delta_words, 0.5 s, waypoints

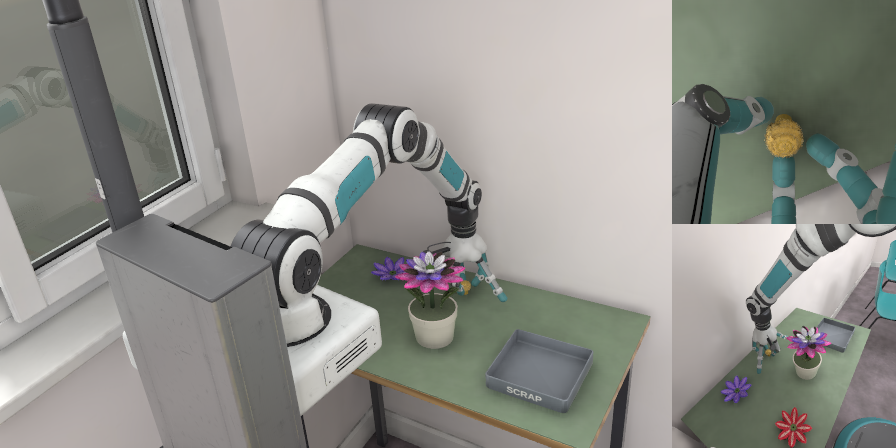R 202 991 1435, 0 100 0, 53 0 85, 36, tips 0 -26 146, 113 -36 129, 15 21 146, -15 21 147, -110 -36 132. Base. Camera 1017, -6 48 88, 99 12 0

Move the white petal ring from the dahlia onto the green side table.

R up 34 tipaway 0 open 20t500491500i501500499m505508500r495508500l497499497 B500500500
